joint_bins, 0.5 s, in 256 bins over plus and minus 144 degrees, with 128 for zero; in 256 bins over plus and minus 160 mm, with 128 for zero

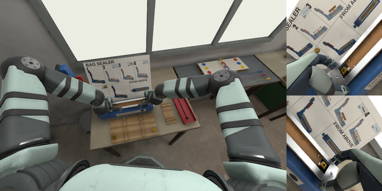R joints 94 8 53 92 37 32 -26, 520 4 97, 1 1 -100, 96 27 1, 52, tips 13 6 105, 20 71 106, 5 70 105, -8 36 47. L joints 107 31 30 118 39 46 3, 456 236 96, 1 0 -100, -96 -28 -1, 52, tips 12 -7 105, 20 -71 105, 6 -72 106, -8 -36 47. Torso joints 838. Base. Head 4 57. Camera 126 6 758, 54 4 -84, 7 -100 0

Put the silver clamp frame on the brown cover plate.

127 128 127 127 127 128 127 163 129 120 128 128 131 128 128 132 129 128 128 128 127 128 128 127 127 128 128 160 127 136 128 129 123 129 128 125 129 128 128 128 128 128 128 128 128 128
